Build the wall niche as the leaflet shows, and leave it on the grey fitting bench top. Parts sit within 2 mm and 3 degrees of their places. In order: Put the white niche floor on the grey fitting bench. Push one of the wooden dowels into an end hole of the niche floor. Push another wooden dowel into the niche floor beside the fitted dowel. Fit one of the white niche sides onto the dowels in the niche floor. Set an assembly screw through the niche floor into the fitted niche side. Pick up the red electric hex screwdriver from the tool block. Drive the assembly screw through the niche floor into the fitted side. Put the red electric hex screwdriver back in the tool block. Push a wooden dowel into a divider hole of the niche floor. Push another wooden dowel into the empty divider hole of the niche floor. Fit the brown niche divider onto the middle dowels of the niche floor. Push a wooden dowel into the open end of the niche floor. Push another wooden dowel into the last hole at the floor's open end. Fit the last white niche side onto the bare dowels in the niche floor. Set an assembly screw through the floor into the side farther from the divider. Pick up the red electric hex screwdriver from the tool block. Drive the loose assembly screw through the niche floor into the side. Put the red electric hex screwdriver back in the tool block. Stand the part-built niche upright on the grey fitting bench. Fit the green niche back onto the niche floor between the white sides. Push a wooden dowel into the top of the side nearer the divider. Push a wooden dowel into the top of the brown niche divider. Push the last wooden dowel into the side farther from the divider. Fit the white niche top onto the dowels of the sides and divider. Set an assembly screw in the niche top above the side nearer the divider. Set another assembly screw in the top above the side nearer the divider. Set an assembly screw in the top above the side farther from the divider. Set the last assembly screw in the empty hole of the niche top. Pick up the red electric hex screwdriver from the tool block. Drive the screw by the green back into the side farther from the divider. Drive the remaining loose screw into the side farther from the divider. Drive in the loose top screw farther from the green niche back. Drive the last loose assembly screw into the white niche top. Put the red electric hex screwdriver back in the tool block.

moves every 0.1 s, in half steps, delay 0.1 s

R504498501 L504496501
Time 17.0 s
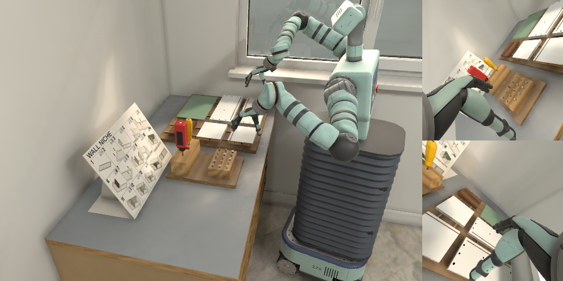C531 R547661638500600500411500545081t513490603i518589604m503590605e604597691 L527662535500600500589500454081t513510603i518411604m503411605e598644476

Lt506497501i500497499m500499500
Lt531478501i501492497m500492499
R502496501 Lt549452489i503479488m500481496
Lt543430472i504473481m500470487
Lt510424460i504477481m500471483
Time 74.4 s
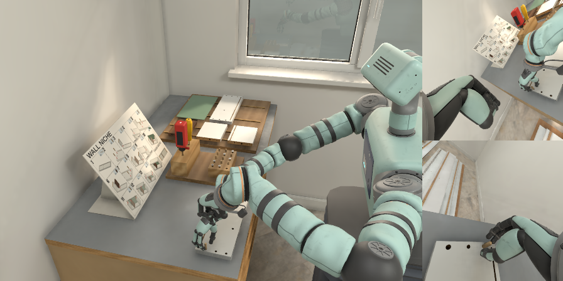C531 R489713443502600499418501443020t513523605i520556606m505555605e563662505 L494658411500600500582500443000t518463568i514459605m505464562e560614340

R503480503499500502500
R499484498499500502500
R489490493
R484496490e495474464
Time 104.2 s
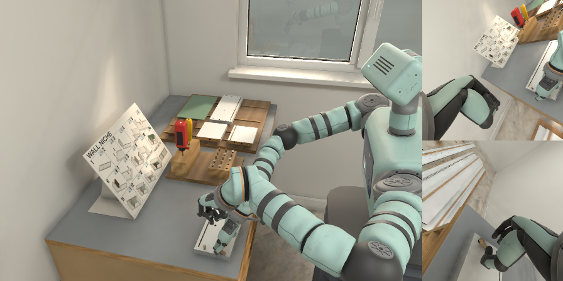C531 R501715439477596518440500420010t514523590i515556591m505536563e560656513 L494658411500600500582500443000t518463568i514459605m505464562e560614340

R503508503t500502500i500498500
R503508503i500499500
R503506503t500503499i500497499m500500498
R503506503t500499500i500500501m500500501
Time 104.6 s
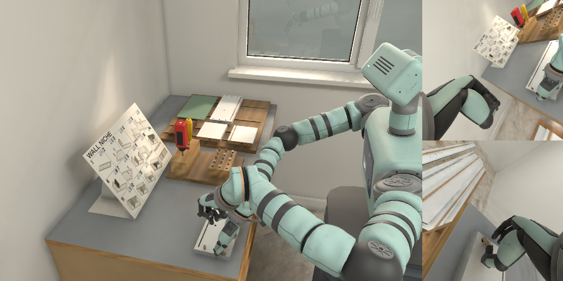C531 R501717439477596518440500420008t514525590i515554591m505536562e560658513 L494658411500600500582500443000t518463568i514459605m505464562e560614340

R504506501t500501500i500498500m500500499
R504504501t500500501i500500501m500500501
R502504501t500501500i500498499
R502502501t500500501i500501500
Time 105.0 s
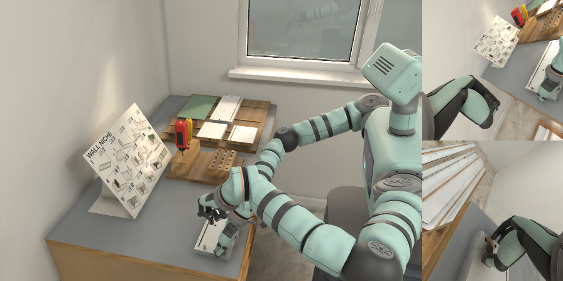C531 R501719440477596518440500420006t514526590i515553591m505536561e561659513 L494658411500600500582500443000t518463568i514459605m505464562e560614340

R504500501
hold
R501500502t501499500i500501501
hold
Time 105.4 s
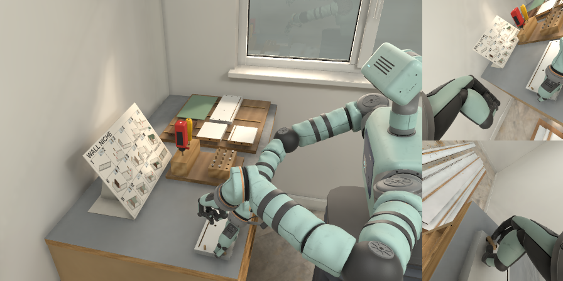C531 R501720439477596517440500420006t514526590i515553591m505536562e561659512 L494658411500600500582500443000t518463568i514459605m505464562e560614340

hold
Ri499501502
Rt500504500i500496501
hold
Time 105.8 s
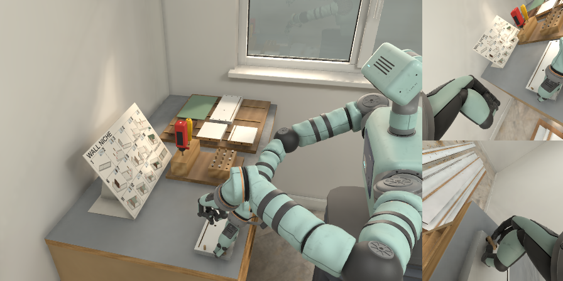C531 R501720439477596517440500420006t515526590i515553591m505536562e561659512 L494658411500600500582500443000t518463568i514459605m505464562e560614340

Ri501496501
Rt500503501i501496501
Ri500496501
Rt500503500i500496501
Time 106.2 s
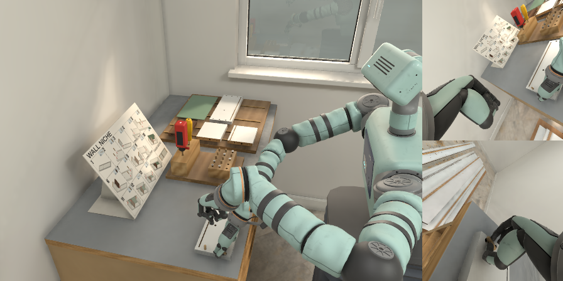C531 R501720439477596517440500420000t515530590i516548591m505536562e561659512 L494658411500600500583500443000t518463568i514459605m505464562e560614340

Rt500500499i500500499
Rt501502497i501498498m500500498
Rm500500497
Rt500503499i500497500
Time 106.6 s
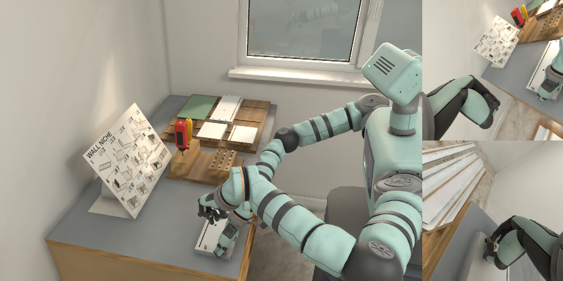C531 R501720439477596517440500420000t515530590i516547591m505536562e561659512 L494658411500600500582500443000t518463568i514459605m505464562e560614340

Ri500497500m500500497
Rm500500497
hold
R501496502m500500497
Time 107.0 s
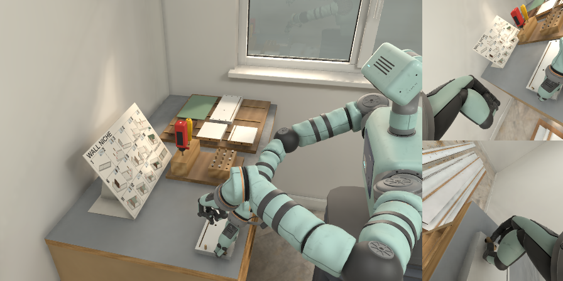C531 R501720439477596517440500420000t515530590i516546591m505536558e561659512 L494658411500600500582500443000t518463568i514459605m505464562e560614340

R501488502e496488501
R501482502
R504480501i500498499m500501500
R504478501t500502499
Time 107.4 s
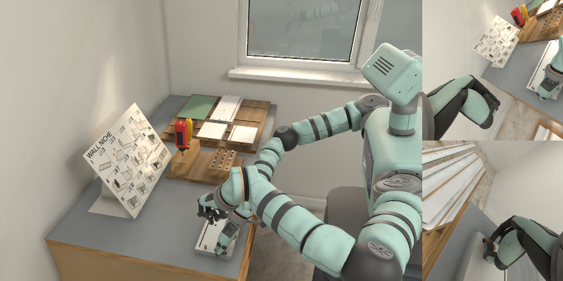C531 R501718439477596517440500420000t514530590i516547591m505536555e560657513 L494658411500600500582500443000t518463568i514459605m505464562e560614340

R503480503m500500501
R503482503m500500502
R502484501
R502488501
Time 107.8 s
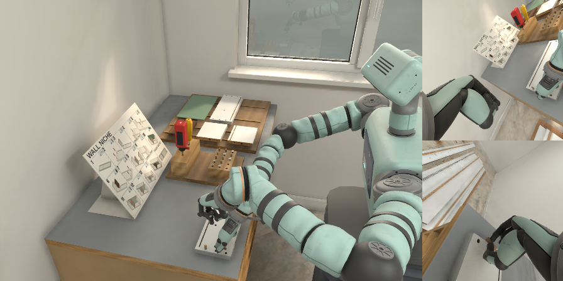C531 R501715440477596518440500420000t514530590i516547591m505537556e560656514 L494658411500600500582500443000t518463568i514459605m505464562e560614340

hold
hold
hold
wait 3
R504494501494502498500
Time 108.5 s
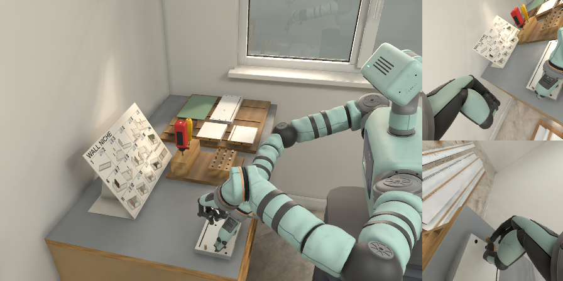C531 R501713439477596518440500420000t514530590i516547591m505537557e559655514 L494658411500600500582500443000t518463568i514459605m505464562e560614340

R504494501490506497500
R503496503486508496500
R503496503485510496500
R503494503485510496500
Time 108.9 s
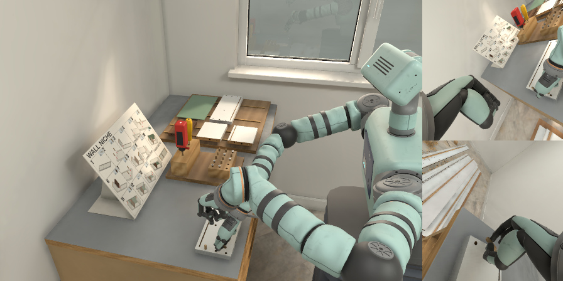C531 R501713439480597511436495423000t514530590i516547591m505537557e560656516 L494658411500600500582500443000t518463568i514459605m505464562e560614340

R504494501485510496500
R504496501485508496500
R504496501485508496500
R504496501483510495500
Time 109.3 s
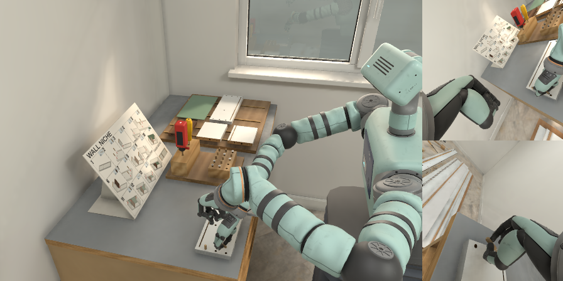C531 R502713439484599500431489429000t514530590i516547591m505537557e561659519 L494658411500600500582500443000t518463568i514459605m505464562e560614340

R503496503485510496500
R503496503485510496500
R504494501485508496500
R506494502485508496500
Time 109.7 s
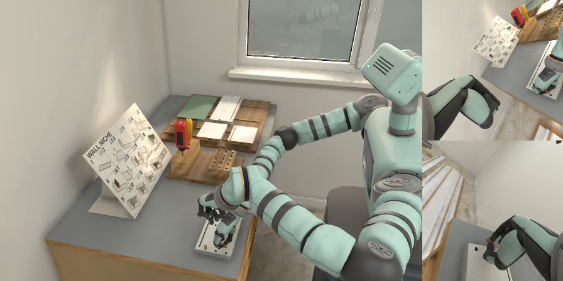C531 R502712439487599489425483436000t514530590i516547591m505537557e562662521 L494658411500600500582500443000t518463568i514459605m505464562e560614340

R506496502483510495500
R503496503485510496500
R503496503485510496500
R504496501485510496500
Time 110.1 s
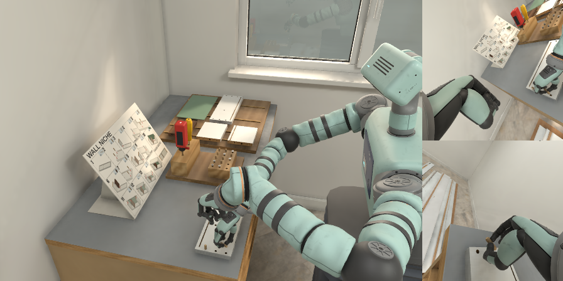C531 R502712438489597478420479444000t514530590i516547591m505537557e564666524 L494658411500600500582500443000t518463568i514459605m505464562e560614340

R504496501485508496500t501501500
R504496501485508496500
R506496502483510495500
R506496502483510495500
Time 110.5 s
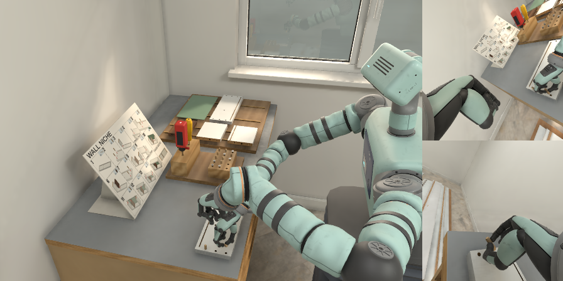C531 R503712438491594468415476453000t515530590i516546591m505537557e567670525 L494658411500600500582500443000t518463568i514459605m505464562e560614340

R504496501485510496500
R504496501485510496500
R504496501485508496500
R504498501485508496500
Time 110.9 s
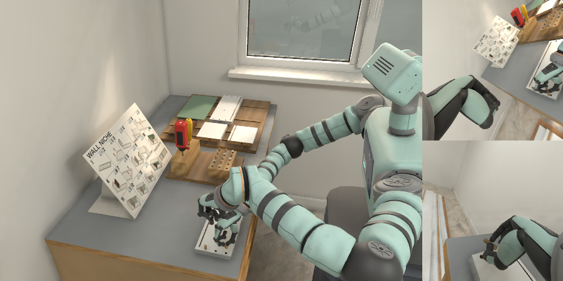C531 R503711438492590457411474463000t515530591i516546591m505537557e570675526 L494658411500600500582500443000t518463568i514459605m505464562e560614340

R504496501485510496500
R506496502485510496500
R506496502485510496500
R504496501485510496500
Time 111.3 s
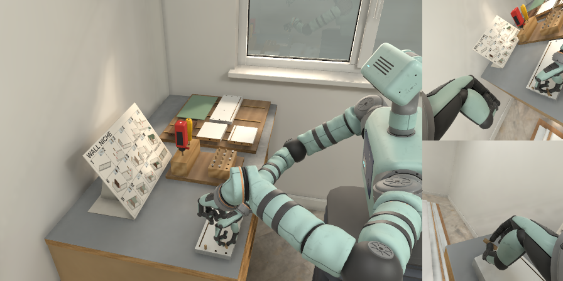C531 R504711437491584447408473472000t515530591i516546591m505537557e573680527 L494658411500600500582500443000t518463568i514459605m505464562e560614340

R504496501485510496500
R506498502485508496500
R504498501485508496500
R504496501485510496500
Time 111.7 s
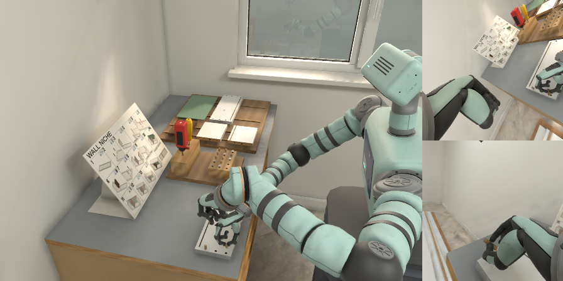C531 R504711437490578438405474482000t515530591i516546591m505537557e577684526 L494658411500600500582500443000t518463568i514459605m505464562e560614340

R506496502483510495500
R506496500483510495500e514516495
R504496501485510496500
R504498501485510496500
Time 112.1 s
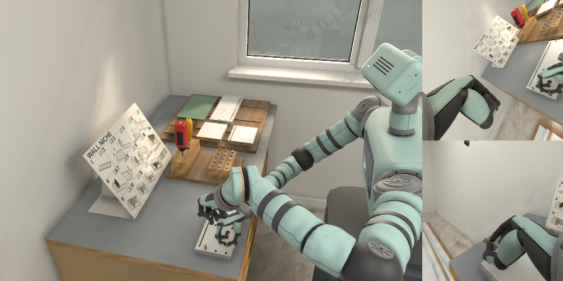C531 R505710437488570429403476493000t515530591i516546591m505537557e581689525 L494658411500600500582500443000t518463568i514459605m505464562e560614340

R504498501485510496500
R506498502485508496500
R506498502485508496500
R504496501485510496500
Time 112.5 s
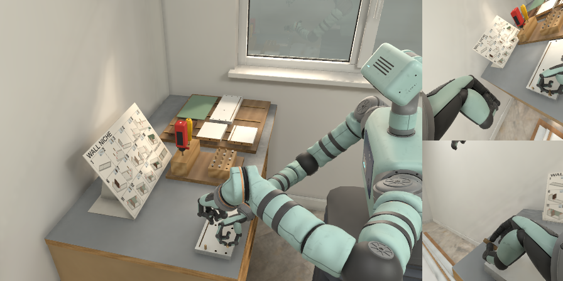C531 R505710436485562423402479502000t515530591i516546591m505537557e586693523 L494658411500600500582500443000t518463568i514459605m505464562e560614340

R504496499485510496500t499502499
R506496500485510496500
R506498500485510496500
R504498499485510496500
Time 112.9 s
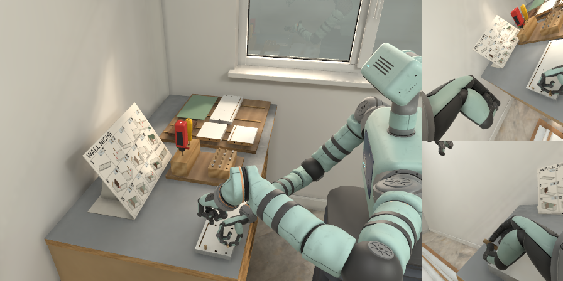C531 R505710436481553417402484512000t514530591i516546591m505537557e591698519 L494658411500600500582500443000t518463568i514459605m505464562e560614340

R504496501485510496500
R506496502485510496500
R506498502485510496500
R504498499485510496500
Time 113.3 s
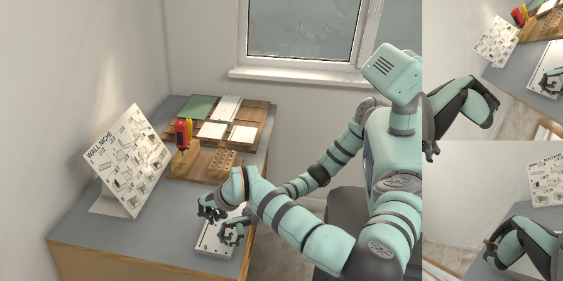C531 R506710436477543413403489521000t514530590i516546591m505537557e596701515 L494658411500600500582500443000t518463568i514459605m505464562e560614340

R504498499485510496500e515506483
R506496500485508496500
R506496500485508496500e511506490
R504498499483510495500e509506490
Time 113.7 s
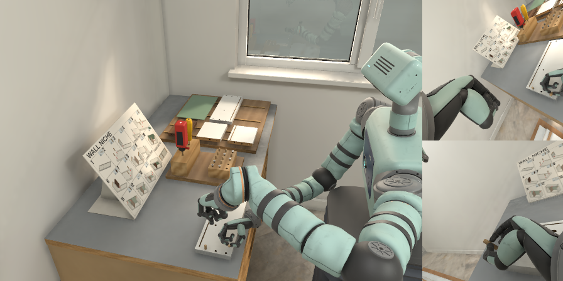C531 R506709435472534410404496528000t514530590i516546591m505537557e601703511 L494658411500600500582500443000t518463568i514459605m505464562e560614340

R504498499483510495500
R504500499486508496500e515504483
R504506501488508497500
R504512501492506498500e506502491
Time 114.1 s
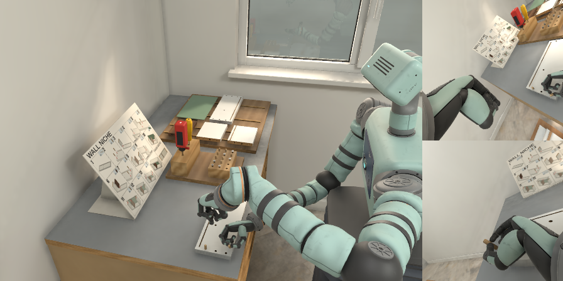C531 R507710435467524409406503535000t514530590i516546591m505537557e604705508 L494658411500600500582500443000t518463568i514459605m505464562e560614340

R504516501e497500503
R503514503
R501510502
R502504501
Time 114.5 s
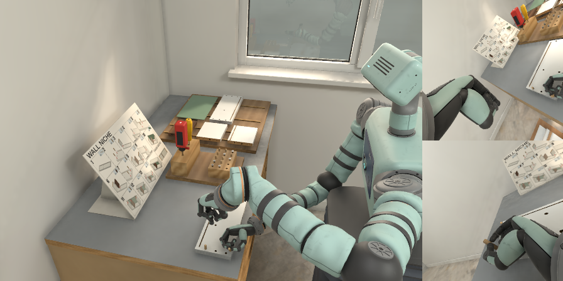C531 R507713435465522409407504537000t514530590i516546591m505537557e605705508 L494658411500600500582500443000t518463568i514459605m505464562e559614340

hold
hold
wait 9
R499498502
R497500503e485494509
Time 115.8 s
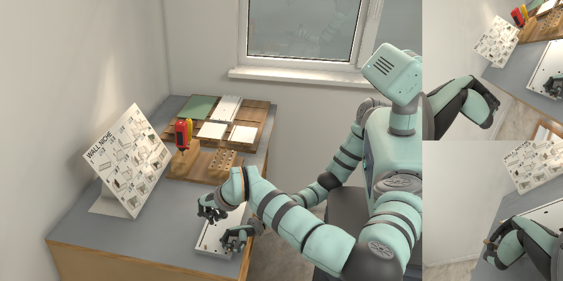C531 R507714435465522409407504537000t514530590i516546591m505537557e605705507 L494658411500600500582500443000t518463568i514459605m505464562e560614340

R495500505
R495498505
R497498503
R497498503e487494509
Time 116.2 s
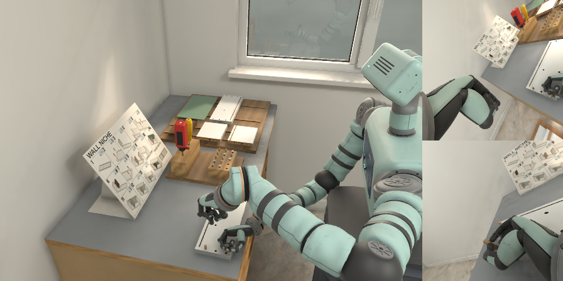C531 R505715436465522409407504537000t514530590i516546591m505537557e603704509 L494658411500600500582500443000t518463568i514459605m505464562e560614340

Re487494509
hold
hold
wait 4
R502498501
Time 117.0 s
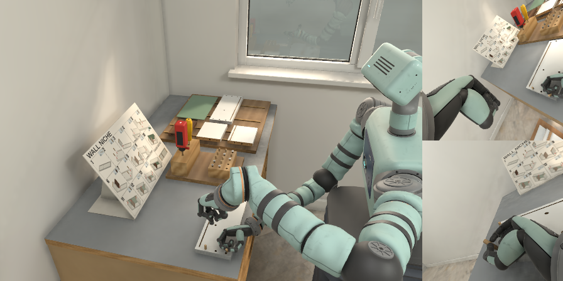C531 R505715436465522409407504537000t514530590i516546591m505537557e601704510 L494658411500600500582500443000t518463568i514459605m505464562e560614340

R500502500
hold
R501500502
R501502502e492496508
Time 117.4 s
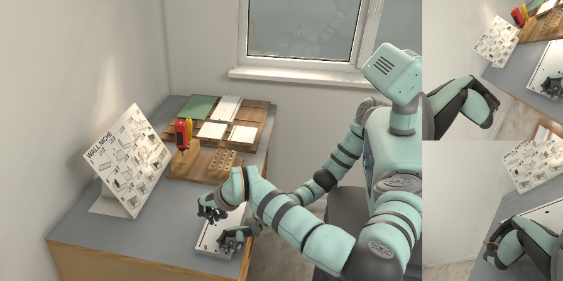C531 R504715436465522409407504537000t514530590i516546591m505537557e601703510 L494658411500600500582500443000t518463568i514459605m505464562e560614340

R501502502
hold
hold
hold
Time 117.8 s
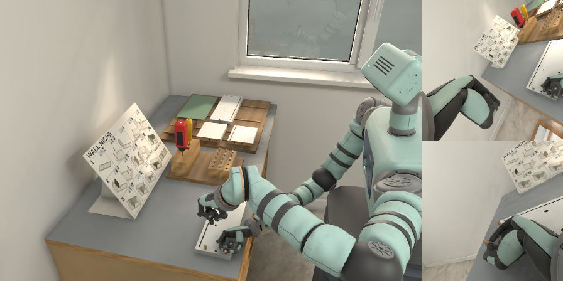C531 R504716436465522409407504537000t514530590i516546591m505537557e600703511 L494658411500600500582500443000t518463568i514459605m505464562e560614340

hold
Rt501503499i501497498
hold
hold
R503496503
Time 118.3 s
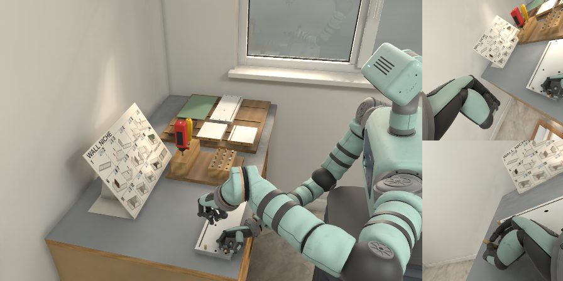C531 R504716436465522409407504537000t515530591i516546591m505537557e600703511 L494658411500600500582500443000t518463568i514459605m505464562e560614340

R505496505
Rt500502499i500498499
R503496505
R503496505
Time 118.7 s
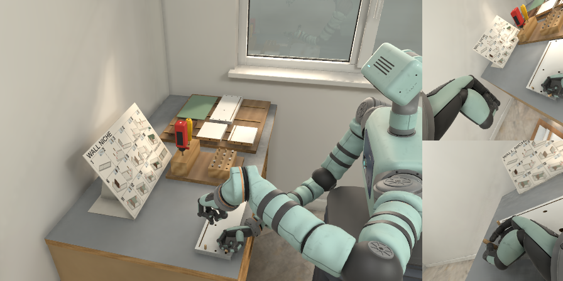C531 R504716436465522409407504537000t515530591i516546591m505537557e601703511 L494658411500600500582500443000t518463568i514459605m505464562e560614340

R503494505
R503494505
R503496505
R503496505
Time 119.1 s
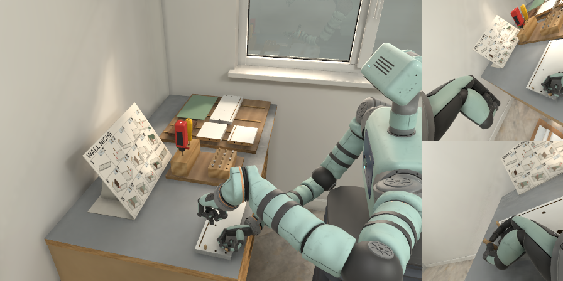C531 R505716437465522409407504537000t515530591i516546591m505537557e601703512 L494658411500600500582500443000t518463568i514459605m505464562e560614340

R503496505
R503496505
R503498505
hold
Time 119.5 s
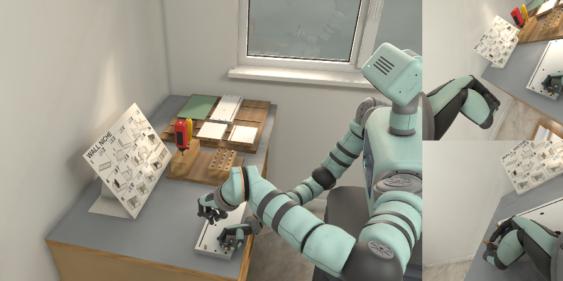C531 R505716438465522409407504537000t515530591i516546591m505537557e601703513 L494658411500600500582500443000t518463568i514459605m505464562e560614340

hold
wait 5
R502494501 L504510507500506500500
R502492501 L507524512500514500500
R502490501 L510538517500522500500
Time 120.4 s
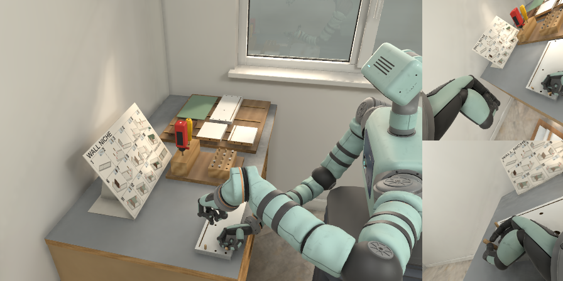C531 R505716438465522409407504537000t515530591i516546591m505537557e601703513 L494659412500600500581500442000t518463568i514459605m505464562e559615340

R502490501 L511546521498526499500e486514507
L512550524500526500500
R503496503 L512552524500528500500
L512552524500528500500
